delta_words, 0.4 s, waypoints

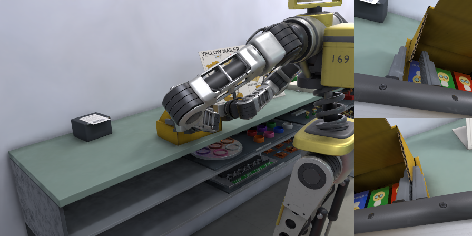R 104 402 1318, -55 19 81, 83 5 55, 2. L -47 403 1207, -61 19 77, 78 -4 63, 24. Base. Camera 487, -2 31 95, 100 7 0

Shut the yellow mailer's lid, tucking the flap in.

R right 0 tipaway 0 close 2 L right 9 up 4 near 12 tipaway 0 B500500500
